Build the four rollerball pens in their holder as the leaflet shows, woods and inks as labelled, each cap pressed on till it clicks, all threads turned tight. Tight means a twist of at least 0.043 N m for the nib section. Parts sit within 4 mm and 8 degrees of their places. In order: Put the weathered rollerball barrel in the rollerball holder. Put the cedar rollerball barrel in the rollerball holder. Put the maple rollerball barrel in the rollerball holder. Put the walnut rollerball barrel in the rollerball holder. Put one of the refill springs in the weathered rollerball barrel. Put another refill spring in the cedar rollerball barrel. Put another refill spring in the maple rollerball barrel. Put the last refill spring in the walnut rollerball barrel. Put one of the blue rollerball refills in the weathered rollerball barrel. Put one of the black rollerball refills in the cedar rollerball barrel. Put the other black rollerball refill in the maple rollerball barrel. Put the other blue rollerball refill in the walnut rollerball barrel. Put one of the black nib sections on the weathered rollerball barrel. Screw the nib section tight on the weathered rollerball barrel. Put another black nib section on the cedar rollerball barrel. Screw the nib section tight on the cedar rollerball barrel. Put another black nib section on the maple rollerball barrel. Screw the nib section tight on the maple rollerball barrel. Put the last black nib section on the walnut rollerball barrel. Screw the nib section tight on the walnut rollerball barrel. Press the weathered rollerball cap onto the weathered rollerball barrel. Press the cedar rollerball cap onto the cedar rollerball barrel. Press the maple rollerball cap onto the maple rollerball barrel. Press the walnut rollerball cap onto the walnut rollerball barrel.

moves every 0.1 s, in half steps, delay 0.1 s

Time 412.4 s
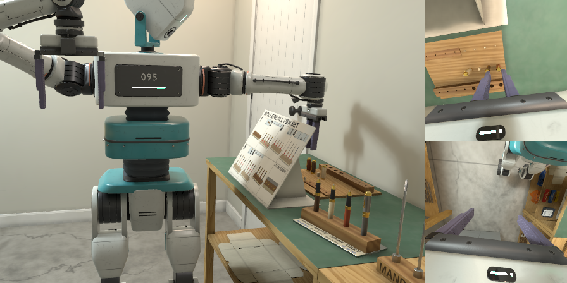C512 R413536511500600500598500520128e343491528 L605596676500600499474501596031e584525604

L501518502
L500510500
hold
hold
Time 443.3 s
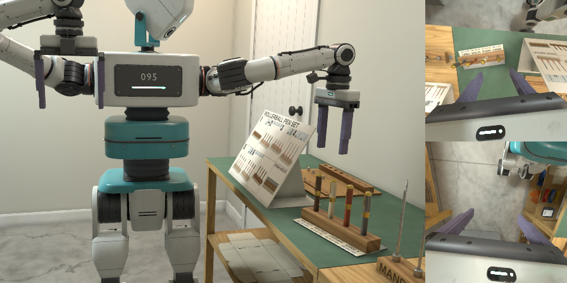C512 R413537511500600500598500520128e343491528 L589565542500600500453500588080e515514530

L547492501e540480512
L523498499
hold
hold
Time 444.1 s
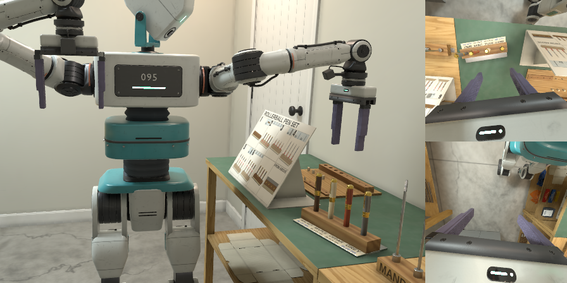C512 R413536511500600500598500520128e343491528 L598563542500600500453500588080e524508532

hold
hold
hold
hold
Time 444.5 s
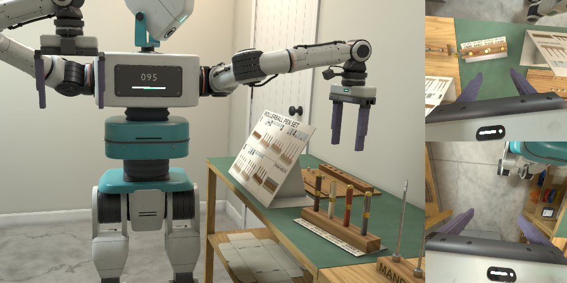C512 R413536511500600500598500520128e343491528 L598563542500600500453500589080e524508532

done
